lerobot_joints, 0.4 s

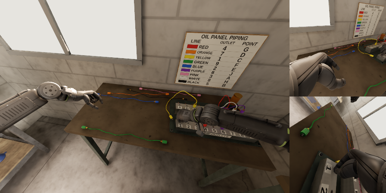R joints 69 66 -90 116 58 -38 -2, 493 -209 53, 24 -14 -96, 54 84 2, 0, tips 9 40 103, 14 44 105, 5 37 58, -8 34 52, -17 33 47. L joints 57 70 -57 102 108 -51 18, 510 237 177, -21 -60 -77, -96 27 5, 17, tips 13 -19 104, 13 -60 105, 5 -36 62, -8 -34 56, -18 -33 50. Torso joints 744. Base. Head 0 42. Camera 137 0 571, 74 0 -67, 0 -100 0
{"right_j1.pos": 68.8, "right_j2.pos": 66.1, "right_j3.pos": -89.7, "right_j4.pos": 116.3, "right_j5.pos": 58.0, "right_j6.pos": -37.9, "right_j7.pos": -1.6, "right_grip.pos": 0, "right_thumb_x.pos": 8.8, "right_thumb_y.pos": 40.1, "right_thumb_z.pos": 102.6, "right_index_x.pos": 14.3, "right_index_y.pos": 43.6, "right_index_z.pos": 104.9, "right_middle_x.pos": 5.3, "right_middle_y.pos": 36.5, "right_middle_z.pos": 57.6, "right_ring_x.pos": -8.3, "right_ring_y.pos": 34.2, "right_ring_z.pos": 52.1, "right_little_x.pos": -17.4, "right_little_y.pos": 33.4, "right_little_z.pos": 47.0, "left_j1.pos": 57.1, "left_j2.pos": 70.5, "left_j3.pos": -57.2, "left_j4.pos": 102.4, "left_j5.pos": 107.9, "left_j6.pos": -51.3, "left_j7.pos": 18.2, "left_grip.pos": 21, "left_thumb_x.pos": 12.7, "left_thumb_y.pos": -18.8, "left_thumb_z.pos": 104.3, "left_index_x.pos": 12.5, "left_index_y.pos": -59.9, "left_index_z.pos": 105.1, "left_middle_x.pos": 5.2, "left_middle_y.pos": -36.4, "left_middle_z.pos": 62.3, "left_ring_x.pos": -8.3, "left_ring_y.pos": -33.6, "left_ring_z.pos": 55.7, "left_little_x.pos": -17.8, "left_little_y.pos": -33.0, "left_little_z.pos": 50.2, "t1.pos": 744.3, "forward.pos": 0.0, "left.pos": 0.0, "turn_left.pos": 0.0, "pan.pos": 0.1, "tilt.pos": 42.0}

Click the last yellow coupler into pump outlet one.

{"right_j1.pos": 69.8, "right_j2.pos": 66.6, "right_j3.pos": -89.1, "right_j4.pos": 117.4, "right_j5.pos": 59.7, "right_j6.pos": -39.3, "right_j7.pos": -1.3, "right_grip.pos": 15, "right_thumb_x.pos": 11.5, "right_thumb_y.pos": 18.0, "right_thumb_z.pos": 103.4, "right_index_x.pos": 14.1, "right_index_y.pos": 60.6, "right_index_z.pos": 105.7, "right_middle_x.pos": 5.5, "right_middle_y.pos": 36.4, "right_middle_z.pos": 62.1, "right_ring_x.pos": -8.3, "right_ring_y.pos": 34.2, "right_ring_z.pos": 53.7, "right_little_x.pos": -17.4, "right_little_y.pos": 33.5, "right_little_z.pos": 47.8, "left_j1.pos": 58.2, "left_j2.pos": 62.1, "left_j3.pos": -57.5, "left_j4.pos": 99.6, "left_j5.pos": 106.5, "left_j6.pos": -52.7, "left_j7.pos": 14.2, "left_grip.pos": 20, "left_thumb_x.pos": 12.6, "left_thumb_y.pos": -18.9, "left_thumb_z.pos": 104.3, "left_index_x.pos": 12.5, "left_index_y.pos": -60.0, "left_index_z.pos": 105.3, "left_middle_x.pos": 5.2, "left_middle_y.pos": -36.3, "left_middle_z.pos": 61.9, "left_ring_x.pos": -8.3, "left_ring_y.pos": -33.6, "left_ring_z.pos": 55.8, "left_little_x.pos": -17.6, "left_little_y.pos": -33.0, "left_little_z.pos": 50.2, "t1.pos": 744.3, "forward.pos": -0.1, "left.pos": 0.0, "turn_left.pos": 0.0, "pan.pos": 0.0, "tilt.pos": 42.0}
